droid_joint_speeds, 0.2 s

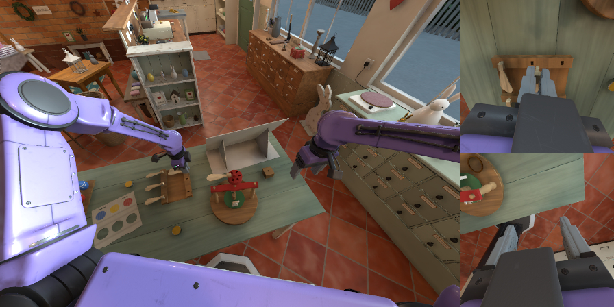R joints 142 45 38 118 -40 -79 55, 441 -210 1069, 0 0 -100, 32 -95 0, 70. L joints 129 25 11 103 -32 -36 -43, 493 274 905, 3 -6 -100, -97 -24 -1, 11. Torso joints 820. Base. Camera 125 10 1530, 62 8 -78, 13 -99 0

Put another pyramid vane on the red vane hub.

[0.01, -0.01, 0.00, 0.00, 0.01, -0.01, 0.00, 0.25, 0.38, 0.10, 0.42, 0.29, -0.14, -0.63, -0.54, 1.00, -0.003, 0.000, 0.000, 0.00]
